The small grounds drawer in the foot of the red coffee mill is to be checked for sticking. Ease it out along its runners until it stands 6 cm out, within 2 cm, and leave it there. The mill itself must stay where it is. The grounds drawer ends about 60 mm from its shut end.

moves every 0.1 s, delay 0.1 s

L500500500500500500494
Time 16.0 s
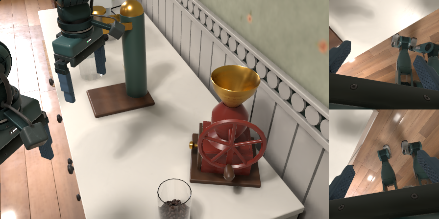C538 R443609343500600499458500409110e398566285 L457613415501600500458500409110e413561477

L505505501499499498500
L513512503499498495487
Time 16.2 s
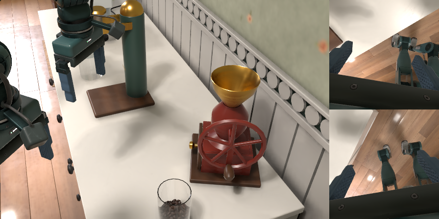C538 R443609343500600499458500409110e398566285 L457613415501600500458500409104e413561477

L523521505498496491500
L532528507496495487484
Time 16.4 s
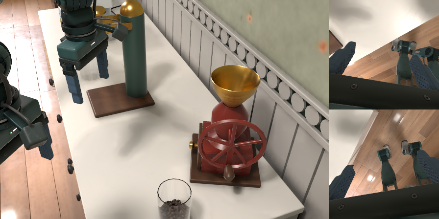C538 R443609343501600499458500409110e398566285 L460616416506600499460501408092e413563478

L538533508496494484500
L539534508496493484483
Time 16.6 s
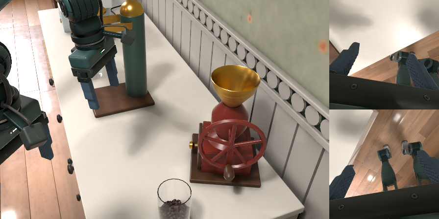C538 R443609343501600500458500409110e398566285 L466621417513599497463502407083e414568480

L539534508496493483500
L540534508496493483484
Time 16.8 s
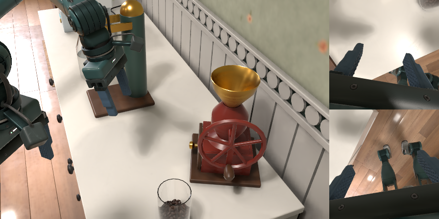C538 R443609343501600499458500409110e398566285 L476630420527596494469503405067e415574481

L540534508496494483500
L540534508496493483489
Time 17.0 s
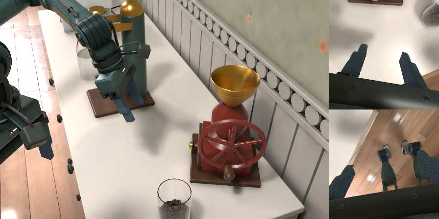C538 R443609344501600499458500409110e398566285 L485637421539592493475503403055e415581483

L540533507495493483500
L540533507496493484500
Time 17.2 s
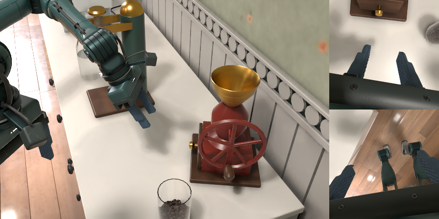C538 R443609344501600499458500409110e398566285 L491643423547588493478503402047e416586483

L536530505496494485500
L530525502497495487500
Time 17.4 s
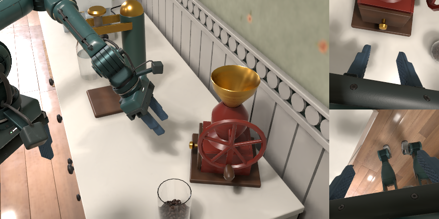C538 R443609344501600499458500409110e398566285 L501651424560580493485502401047e419583481

L522518501497496490500
L516513500498498493500
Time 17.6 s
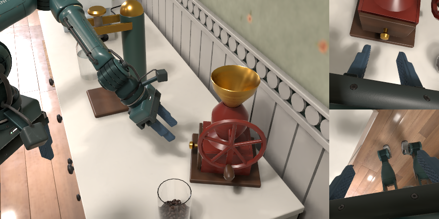C538 R443609344501600499458500409110e398566285 L507656425566574493489501401047e423581477

L510507500498499495500
hold
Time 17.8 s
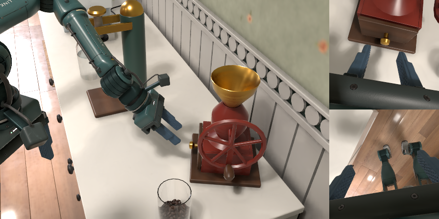C538 R443609343501600499458500409110e398566285 L510659425570571493490500401047e426581475

L501500500
hold
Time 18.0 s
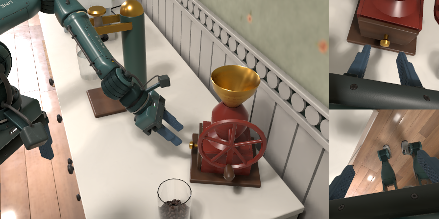C538 R443609343501600499458500409110e398566285 L510659425571571493490500400047e427582475

L500500500500500500496
L505505500
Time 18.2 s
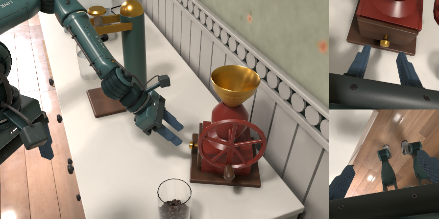C538 R443609343501600499458500409110e398566285 L511659425571570493490500400045e427582475

L513514499501499500500
L518519497
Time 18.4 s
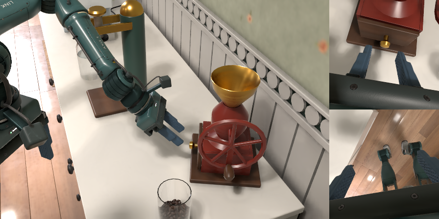C538 R443609344501600499458500409110e398566285 L511660425571570493490499400043e428581474

L516517497e521495478
L512512499e516494481
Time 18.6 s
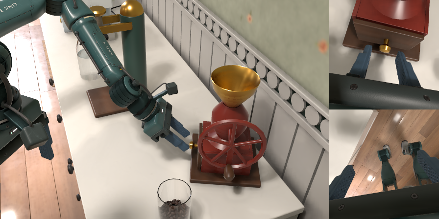C538 R443609343500600499458500409110e398566285 L516665424571571494491500400043e432581469

L507508500500500500497e511495486
L504505500e506500493
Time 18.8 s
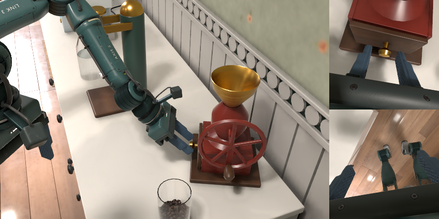C538 R443609343501600499458500409110e398566285 L518667424571571494491500400043e436579465

hold
hold
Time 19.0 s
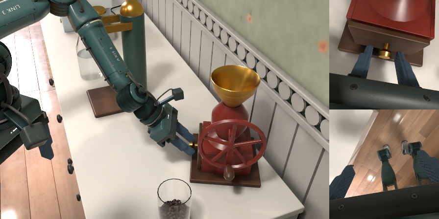C538 R443609343501600499458500409110e398566285 L519668423571571494491500400040e438579463

L500500500500500500461
hold
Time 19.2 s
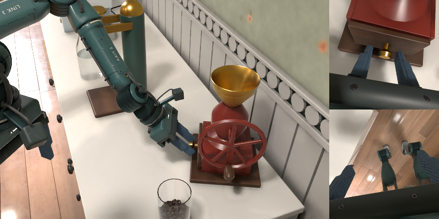C538 R443609343501600499458500409110e398566285 L519668423571571494491500400035e438579463

hold
hold
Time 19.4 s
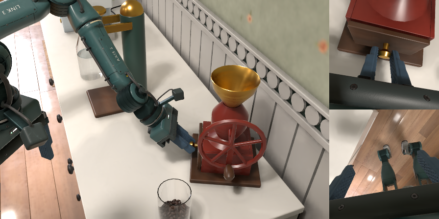C538 R443609343500600499458500409110e398566285 L519668423571571494491500400022e438579463

hold
L498500501
L495499501
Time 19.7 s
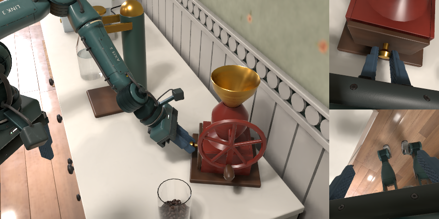C538 R443609343500600499458500409110e398566285 L519668423571571494491500400021e438579463

L491499501
L487499501
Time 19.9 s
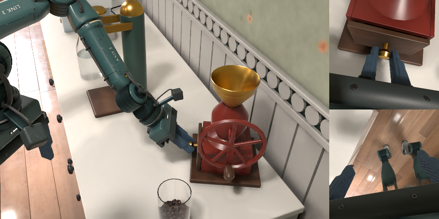C538 R443609343500600499458500409110e398566285 L518668423571571494491500400021e437579464

L484499502
L483499501
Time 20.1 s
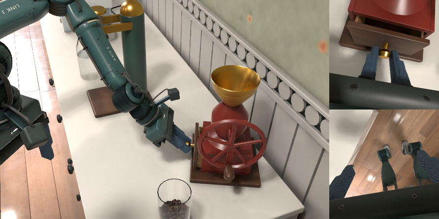C538 R443609343500600499458500409110e398566285 L515668424571571494491500400021e435580466

L482499501
L482499501
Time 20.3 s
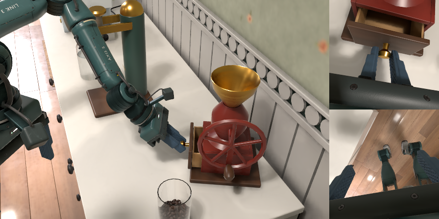C538 R443609343500600499458500409110e398566285 L513668424571571494491500400021e433581469

L484499501
L488499500
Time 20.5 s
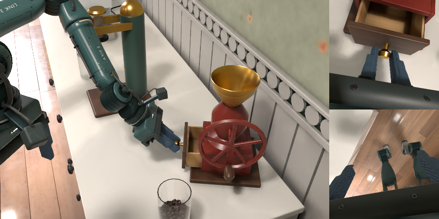C538 R443609344500600499458500409110e398566285 L508668425571571494491501400021e431582471

L492499500
L494499499
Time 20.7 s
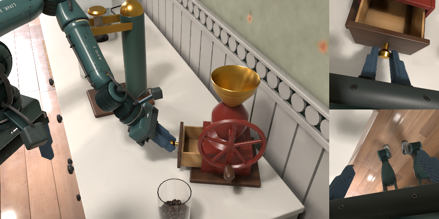C538 R443609344500600499458500409110e398566285 L506668425571571494491501400021e429583473

hold
hold
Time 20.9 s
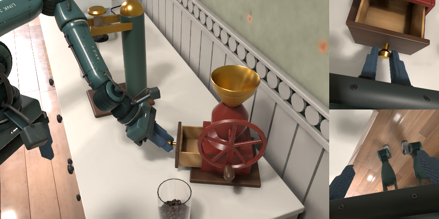C538 R443609344500600499458500409110e398566285 L504668425571571494491501400021e428583474

L499499499
hold
L499499499500500500517
hold
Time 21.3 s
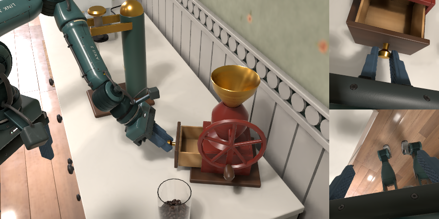C538 R443609344500600499458500409110e398566285 L504668425571571494491501400021e428583474

hold
hold
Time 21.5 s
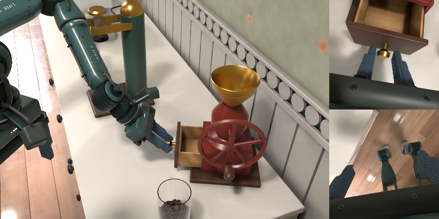C538 R443609344500600499458500409110e398566285 L504668425571571494491501400029e428583474

L500501501500500501540
L495495501500500500540
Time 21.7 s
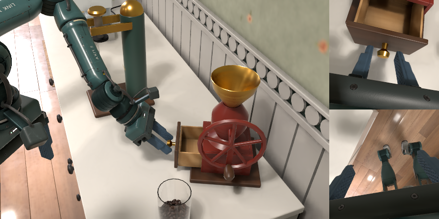C538 R443609343501600499458500409110e398566285 L504668425571571494491501400038e428583474

L488487501500500500540
L482482502500500500540
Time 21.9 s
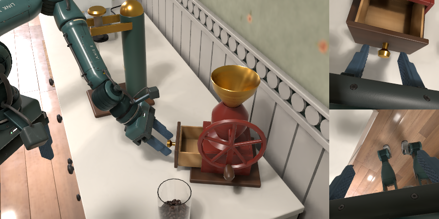C538 R443609343500600499458500409110e398566285 L503667425570571494491501400056e427583475

L480480500500500500540
L479480498499500500536e454566523
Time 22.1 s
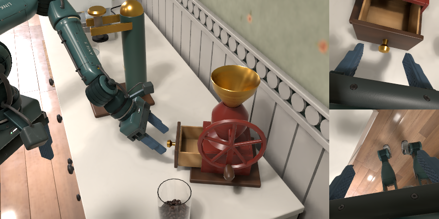C538 R443609343500600500458500409110e398566285 L499663425570571494491501400074e421586480

L479479499e459557514
L478479505e466538507
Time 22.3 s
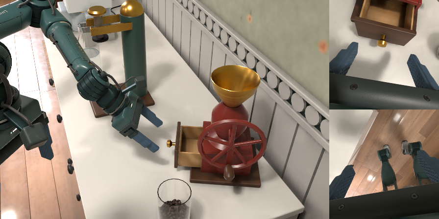C538 R443609344500600499458500409110e398566285 L495658425570571493491500400092e411600485

L481480503501500500500
L488488502
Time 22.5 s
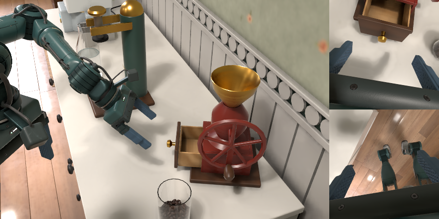C538 R443609344500600499458500409110e398566285 L492655426570571493491500400105e404609487

hold
hold
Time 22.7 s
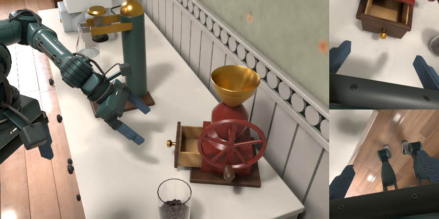C538 R443609344501600499458500409110e398566285 L487651426570571494491501400110e400612487

hold
hold
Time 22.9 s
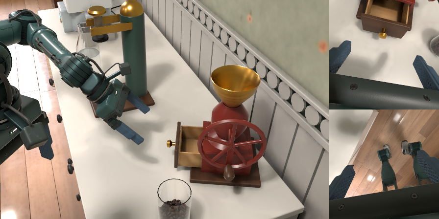C538 R443609344500600499458500409110e398566285 L487651426570571494491501400110e400612487

hold
hold
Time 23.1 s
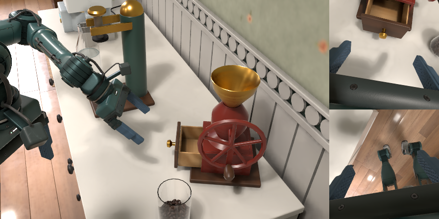C538 R443609344500600499458500409110e398566285 L487651426570571494491501400110e400612487

hold
hold
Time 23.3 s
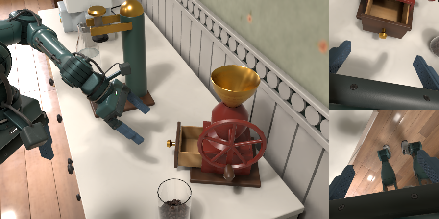C538 R443609344500600499458500409110e398566285 L487651426570571494491501400110e401612487

hold
hold
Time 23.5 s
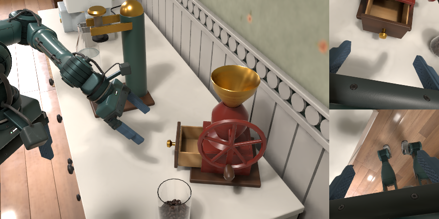C538 R443609344500600499458500409110e398566285 L487651426570571494491501400110e401612487

done
